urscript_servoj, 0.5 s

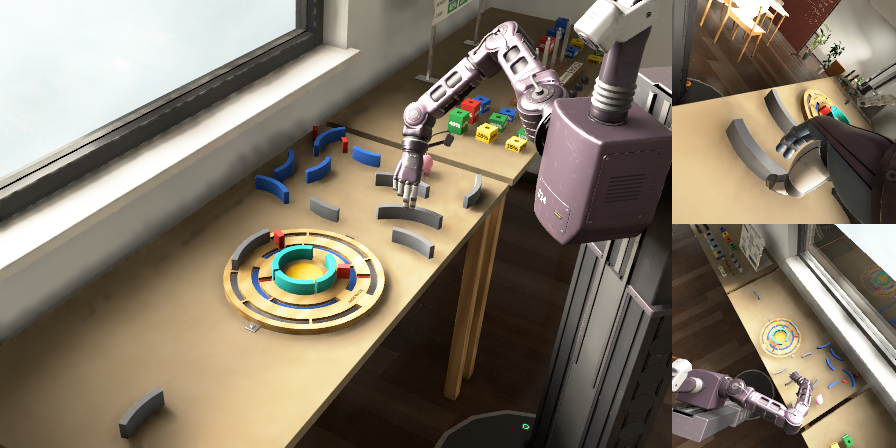R joints 64 106 -110 100 144 -44 -110, 223 -430 854, 0 0 -100, 47 88 0, 29, tips 12 19 105, 20 60 106, 5 60 105, -9 33 56, -18 33 50. Torso joints 693. Base. Camera 798 1035 1847, -21 -80 -56, -97 23 3
servoj([1.1149, 1.8482, -1.9246, 1.7401, 2.5121, -0.7593, -1.9146])
rq_move(164)
set_thumb([0.012, 0.019, 0.105])
set_index([0.020, 0.060, 0.106])
set_middle([0.005, 0.060, 0.105])
set_ring([-0.009, 0.033, 0.056])
set_little([-0.018, 0.033, 0.050])
set_torso([0.693])
set_base([0.000, 0.000, 0.0000])

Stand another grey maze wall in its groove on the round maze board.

servoj([1.1408, 1.7888, -2.0237, 1.6823, 2.6008, -0.7200, -2.0078])
rq_move(224)
set_thumb([0.012, 0.027, 0.105])
set_index([0.020, 0.047, 0.106])
set_middle([0.005, 0.050, 0.105])
set_ring([-0.009, 0.034, 0.056])
set_little([-0.018, 0.033, 0.049])
